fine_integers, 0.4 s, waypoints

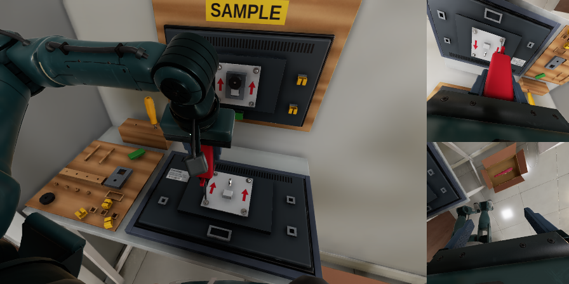R 305 -325 317, 0 -1 -100, 0 -100 1, 110. L 370 171 243, 33 8 -94, -23 97 0, 42. Base. Head 24 41. Camera 106 34 530, 69 31 -66, 41 -91 0
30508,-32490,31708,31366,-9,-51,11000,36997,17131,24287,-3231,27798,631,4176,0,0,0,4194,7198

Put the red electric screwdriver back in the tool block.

30505,-32472,31691,31367,-10,-47,11000,36309,22562,28039,-3124,27818,608,3145,-1,0,0,4190,7198
